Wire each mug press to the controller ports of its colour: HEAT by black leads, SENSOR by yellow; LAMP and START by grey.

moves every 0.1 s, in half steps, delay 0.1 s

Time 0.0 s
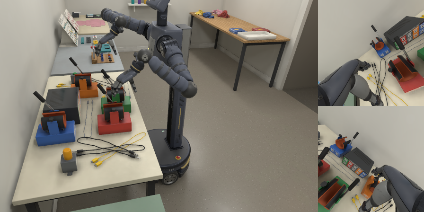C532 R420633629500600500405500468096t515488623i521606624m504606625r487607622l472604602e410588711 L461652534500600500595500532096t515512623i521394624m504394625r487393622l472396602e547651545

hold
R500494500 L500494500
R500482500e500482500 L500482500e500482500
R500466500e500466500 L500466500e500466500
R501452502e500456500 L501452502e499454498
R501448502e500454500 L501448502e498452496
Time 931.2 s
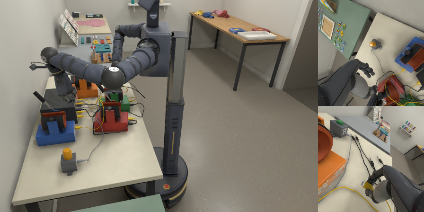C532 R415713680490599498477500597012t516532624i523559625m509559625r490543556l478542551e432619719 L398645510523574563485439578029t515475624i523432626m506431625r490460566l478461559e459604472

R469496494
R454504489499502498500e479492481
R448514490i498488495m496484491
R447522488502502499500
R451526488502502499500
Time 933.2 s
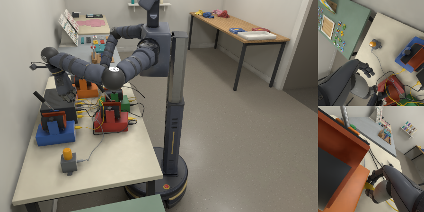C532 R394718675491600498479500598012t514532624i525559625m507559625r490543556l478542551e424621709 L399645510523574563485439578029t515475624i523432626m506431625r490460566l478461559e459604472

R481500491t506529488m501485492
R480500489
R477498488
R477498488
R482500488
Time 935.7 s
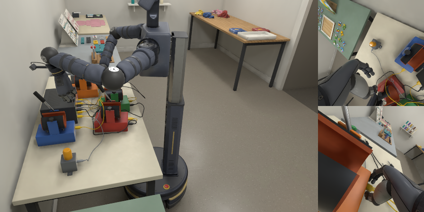C532 R393718675491600498479500598028t515525624i524568625m506569625r490541562l478539557e424620709 L398645510523574563485439578029t515475624i523432626m506431625r490460566l478461559e459604472

R503466507500502500500t500501500i500501500m500499500r500500503l500501502
R503458523500508500500i500499500l500500501
R501458543500514500500i500501500
R490466568500522500500t500499500
R478476584500528500500
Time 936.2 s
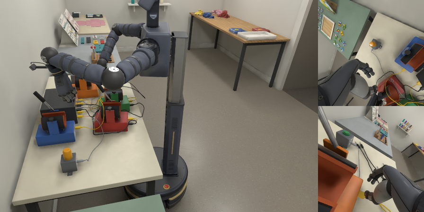C532 R393708682491600498486500599026t515526624i524567625m506567625r490540566l479539560e427615715 L399645510523574563485439578029t515475624i523432626m506431625r490460566l478461559e459604472

R462486593500532500500e522480525
R450494596500534500500
R441500595501534502500
R436504593503536501500
R432508590502536499500
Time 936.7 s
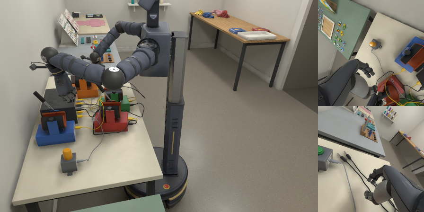C532 R378706710490600502521500598026t515526624i524567625m506567625r490540566l479539560e431612720 L399645510523574563485439578029t515475624i523432626m506431625r490460566l478461559e459604472

R433512588500534500500
R436512584501532502500
R442510573501530502500
R458506555503522501500
R472504536503514501500
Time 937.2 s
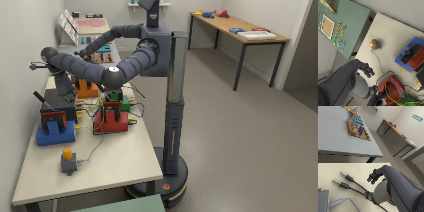C532 R364709729492600504546500589026t515526624i524567625m506567625r490540566l479539560e425619712 L398645510523574563485439578029t515475624i523432626m506431625r490460566l478461559e459604472

R486502519
hold
hold
hold
hold
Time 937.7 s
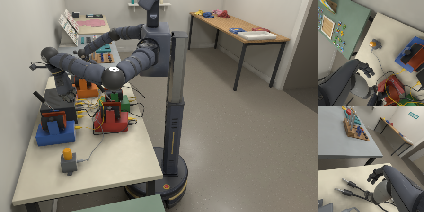C532 R361709732491599505549500587026t515526624i524567625m506567625r490540566l479539560e423622707 L399645510523574563485439578029t515475624i523432626m506431625r490460566l478461559e459604472

hold
R497500499
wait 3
R502498504
R504498505500502500500 L501500497 B500500502
R507500506 L505500496 B501500505
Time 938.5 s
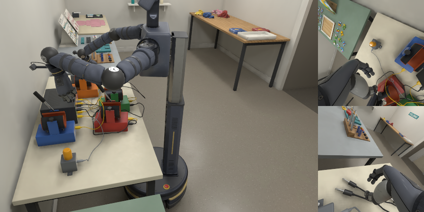C532 R361709732491599505549500587026t515526624i524567625m506567625r490540566l479539560e422622707 L398645510523574563485439578029t515475624i523432626m506431625r490460566l478461559e459604472

R509500505 L508500492500498500500 B502500508
R512500508500502500500 L507500491 B502500511
R515498513 L507500491500498500500 B502500513
R521500519500504500500 L509500492500496500500 B503500515
R528500525500504500500 L508500494 B503500516
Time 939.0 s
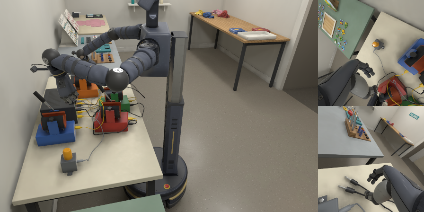C532 R359709730491599505548500588026t515526624i524567625m506567625r490540566l479539560e420621707 L402645505521574564482439577029t515475624i523432626m506431625r490460566l478461559e464604470

R532500528500506500500 L507500495 B503500518
R534498533500506500500 L507498495 B504500520
R537500536500506500500 L506498493500498500500 B504500521
R540500537500508500500 L504500494 B504500522
R544500540500508500500 L505500496 B504500523
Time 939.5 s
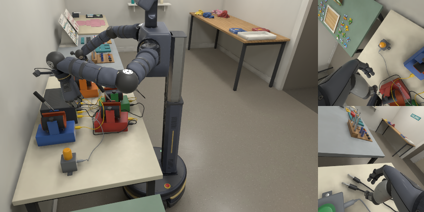C532 R357709728491599505547500588026t515526624i524567625m506567625r490540566l479539560e417619709 L409645496515574565475439575029t515475624i523432626m506431625r490460566l478461559e474604467

R547500543500508500500 L506500498 B505500524
R549500547500510500500 L504500498 B504500523
R549500547499510498500 B504500523
R549500548499508498500 B504500523
R547500547500508500500 B505500523
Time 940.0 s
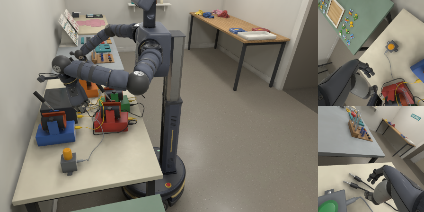C532 R356709727491599505546500589026t515526624i524567625m506567625r490540566l479539560e414616712 L418645488509574567468439572029t515475624i523432626m506431625r490460566l478461559e485604464

R546500545500510500500 B504500522
R545500544500510500500 L496500502 B504500521
R545500544500508500500 B504500519
R542498543500508500500 L495500504 B503500517
R539500540500508500500 L493500505 B503500516
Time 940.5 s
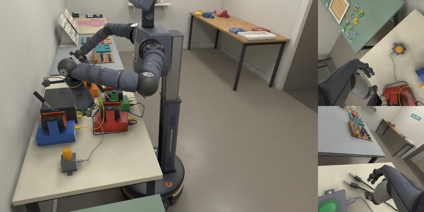C532 R356709727491599505546500589026t515526624i524567625m506567625r490540566l479539560e412614714 L425645480503574567462439569029t515475624i523432626m506431625r490460566l478461559e495604462

R535500535500506500500e522490521 L493500505500502500500 B503500514
R531500530500506500500e518488516 L493498503 B502500512
R525500526500506500500 L491500504500502500500 B501500509
R524500525499504498500 L492500506500502500500 B501500507
R520500520500504500500 L492500506500502500500
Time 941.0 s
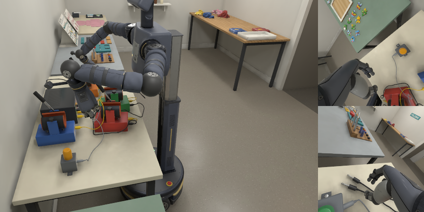C532 R357709729491599505548500588026t515526624i524567625m506567625r490540566l479539560e411612714 L428645478501574567460439568029t515475624i523432626m506431625r490460566l478461559e497604462

R513500516500504500500 L490498507500502500500 B501500501
R510500513 L490500507500502500500
R508500508 L491500504500502500500
R506500504 L494500502
R503498503500502500500
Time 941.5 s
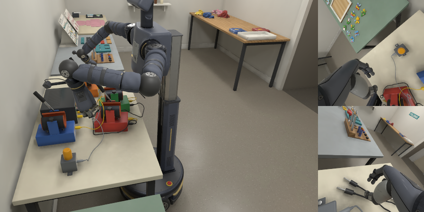C532 R360710732491599505549500587026t515526624i524567625m506567625r490540566l479539560e413611716 L426645479502574567461439569029t515475624i523432626m506431625r490460566l478461559e495604462

hold
hold
hold
R490512511
R476524521
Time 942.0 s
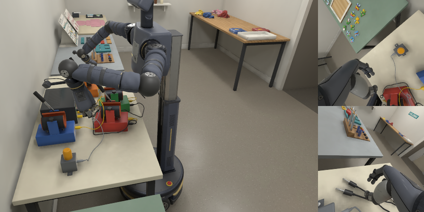C532 R360710732491599505550500587026t515526624i524567625m506567625r490540566l479539560e413611716 L426645479502574567461439569029t515475624i523432626m506431625r490460566l478461559e495604462

R469532529
R465536530
R474538525
R484536513
R494530507
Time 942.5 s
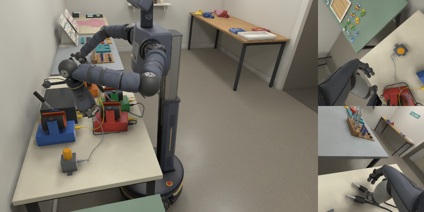C532 R353719739492600505550500587026t515526624i524567625m506567625r490540566l479539560e406619708 L425645479502574567461439569029t515475624i523432626m506431625r490460566l478461559e495604462

R502524504
R504520505
R502516504i500497500m500496500
R501510502i500496500m500495500
R501506502i500496500
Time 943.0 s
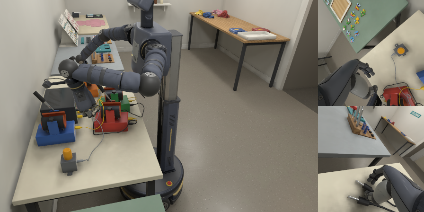C532 R353724741491599505550500587025t515526624i524566625m506565625r490540566l479539560e404624704 L426645479502574567461439569029t515475624i523432626m506431625r490460566l478461559e495604462

Ri500496500m500496500
Ri500496500m500496500
Ri500496500
R498504496i500495500m500497501
Ri500495500m500497501
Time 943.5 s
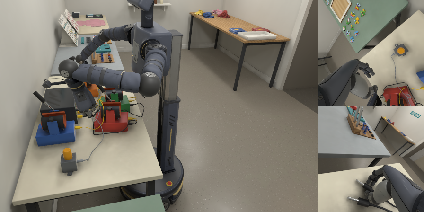C532 R353725741491599505550500587018t515527624i524560625m506559624r490540566l479539560e404624704 L426645479502574567461439569029t515475624i523432626m506431625r490460566l478461559e495604462

Ri500495500m500497501
Ri500495500m500497501
Ri500495500m500496501
Ri499500500m500496501
Rm500496500
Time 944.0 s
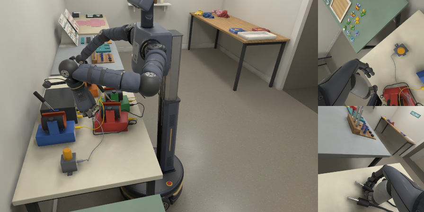C532 R353724741491599505550500587014t515525624i524554626m506554625r490540566l479539560e404624704 L426645479502574567461439569029t515475624i523432626m506431625r490460566l478461559e495604462

Rt501508499i499496499m500500499
Rt501517496i499491497m500497497r500500497l500500498
Rt502525493i498488496m499493496l501500497
Ri497488495m499491496r500500497
R499502498t502524493i496487495m499490496r500500497l501501497
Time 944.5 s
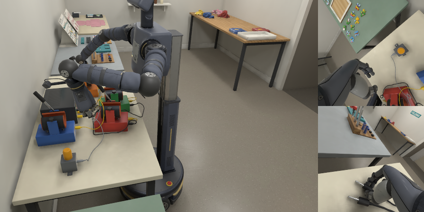C532 R353725740491599505550500587010t515528624i524553626m506554624r490540564l479539558e404624704 L426645479502574567461439569029t515475624i523432626m506431625r490460566l478461559e495604462

R498502496r500500497
Rm500490495r500500497l500500498
R498504494500500500500t503523492i498486494r500500497l500500498
hold
Ri497486494r500501497l500501498
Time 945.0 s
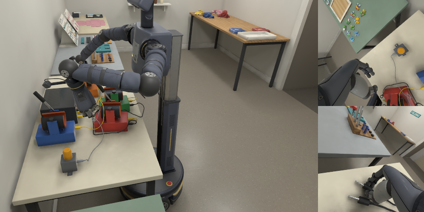C532 R352725740491599505550500587010t515528624i524553626m506554625r490540560l479540554e404624704 L426645479502574567461439569029t515475624i523432626m506431625r490460566l478461559e495604462

hold
hold
R499500498t503524492r499501499l500501498
R501496497
R502488499
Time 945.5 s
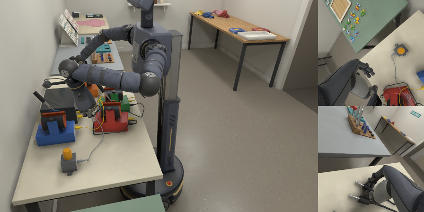C532 R352724740491599505550500587010t514528624i524552626m506553625r490542557l478541551e404624704 L426645479502574567461439569029t515475624i523432626m506431625r490460566l478461559e495604462

R501480502r500501499
R508474494
R520468480501496502500
R539460464501492502500
R558454449501490502500
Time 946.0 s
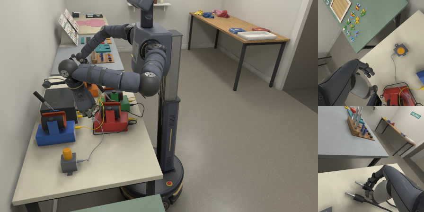C532 R357717736490599506547500588010t514528624i524552626m506553625r490543556l478542551e409616712 L425645479502574567461439569029t515475624i523432626m506431625r490460566l478461559e495604462

R574456440499490503500
R581462436495490504500
R584470433493488505500
R586478432495488504500
R586484432495488504500
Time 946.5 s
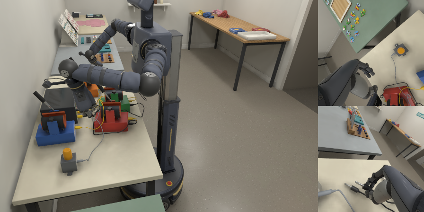C532 R378707719485599502538504592010t514528624i524552626m506553625r490543556l478542551e427608725 L426645479502574567461439569029t515475624i523432626m506431625r490460566l478461559e495604462

R585490430493490503500
R583494425493488503500
R579496422493488503500t504524492
R574500420493488505500
R571502417493486505500
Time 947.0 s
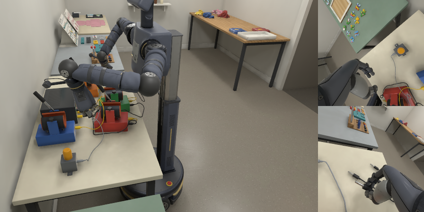C532 R400705698481598495528510596010t515528624i524552626m506553625r490543556l478542551e434607728 L426645479502574567461439569029t515475624i523432626m506431625r490460566l478461559e495604462

R566506415493484503500
R560508417493486503500
R547508432493490503500
R533506451494492502500
R520504472
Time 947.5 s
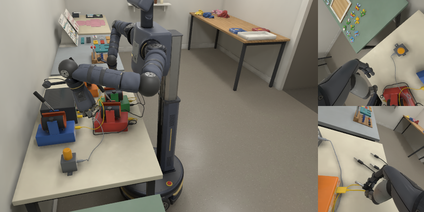C532 R413707680478597487517516597010t515528624i524552626m506553625r490543556l478542551e426611724 L426645479502574567461439569029t515475624i523432626m506431625r490460566l478461559e495604462

hold
R502500499499500498500
hold
hold
hold
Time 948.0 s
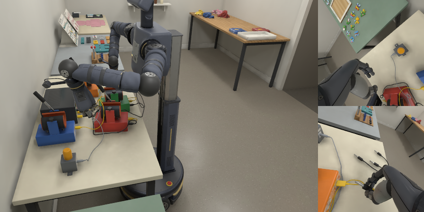C532 R415707677479597486515517597010t515528624i524552626m506553625r490543556l478542551e423613722 L426645479502574567461439569029t515475624i523432626m506431625r490460566l478461559e495604462

hold
hold
Rt505524492i497486494m499491496
hold
R491504495500494500500
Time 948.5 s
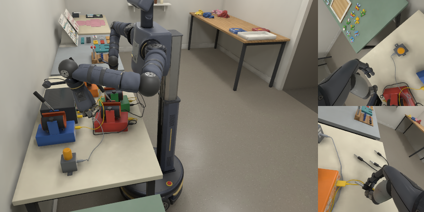C532 R415707677479597486515517597010t515528624i525552626m506554625r490543556l478542551e423613722 L426645479502574567461439569029t515475624i523432626m506431625r490460566l478461559e495604462

R481514486502486499500
R473524477505478496500
R469532468507470495500
R472534460507466495500
R480536459507464495500
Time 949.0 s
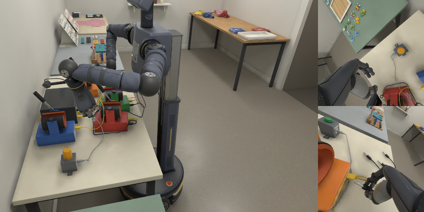C532 R409713671484598486497514599010t515528624i526552626m506554625r490543556l478542551e416617717 L426645479502574567461439569029t515475624i523432626m506431625r490460566l478461559e495604462

R480528465505472496500
R477516477503482497500
R479506487t506525492i494486494m499490495
R489502494500498500500
R493500499
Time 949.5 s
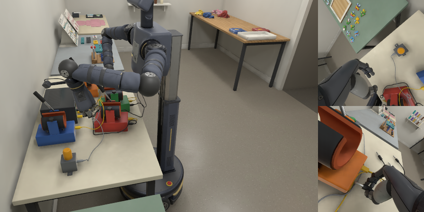C532 R404718665490599487479511597010t515528624i525552626m506554625r490543556l478542551e408623709 L426645479502574567461439569029t515475624i523432626m506431625r490460566l478461559e495604462

R488498498
R490498498
R495500498
hold
hold
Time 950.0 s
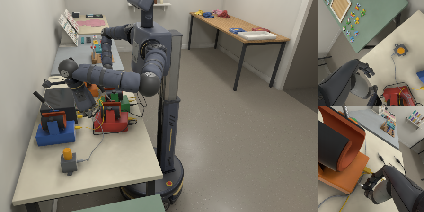C532 R402718664489599487480511597010t516527625i525552626m506553625r490543556l478542551e407623709 L426645479502574567461439569029t515475624i523432626m506431625r490460566l478461559e495604462

hold
R496498500t506528490i494483492m500490495
R488500498t506532488i494481491m499488494
R483500496t506533487i493481490m499488493
R482498495i492481490
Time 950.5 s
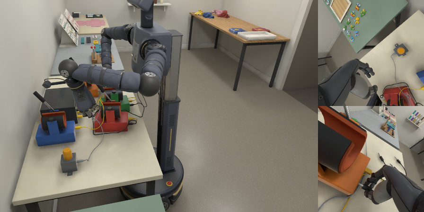C532 R400718664490599487480511597010t515527625i524552626m504553625r490543556l478542551e407622708 L426645479502574567461439569029t515475624i523432626m506431625r490460566l478461559e495604462

R482498495i495482491
R480500494501502502500
R482500495500504500500
R480500494498504501500
R474500491499504503500
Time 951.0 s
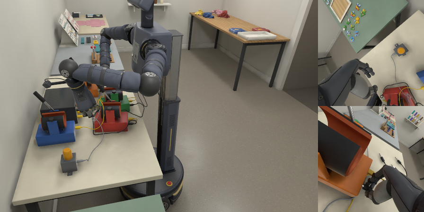C532 R398718663490599487481511598009t514527624i523551625m505553624r490543556l478542551e406622707 L426645479502574567461439569029t515475624i523432626m506431625r490460566l478461559e495604462

R472498490
R474498490
Rt505532487i497484493m500487493 L495502498
R487500495
R489500496
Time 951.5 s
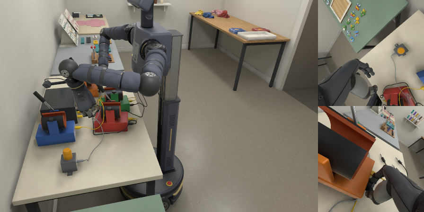C532 R395718663490599488482510598009t511528624i519552626m508553624r490543556l478542551e405622707 L426645479502574567461439569029t515475624i523432626m506431625r490460566l478461559e495604462

hold
L497502499
hold
Rt506524493i502489495m498492496
R497500497498496501500t502507499i501497499m499498499
